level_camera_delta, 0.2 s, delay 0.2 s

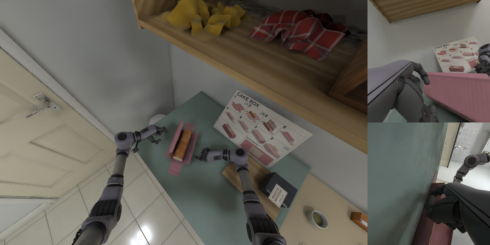R 121 756 277, -54 45 71, -80 0 -60, 0, tips 32 78 94, 26 110 122, 5 40 64, -11 37 59, -27 36 55. L -123 675 331, 65 76 5, -58 54 -62, 27, tips 15 -18 108, 23 -75 110, 5 -44 74, -11 -40 66, -27 -38 60. Base. Head 0 57. Camera 786, 0 84 54, 100 0 0

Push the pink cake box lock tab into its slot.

R500501500500500500500t500500500i500500500m500499501r500500500l500499500 L502525504491467500506t500504503i500496503m500500500r500500500l500500499 B500500500 E500500
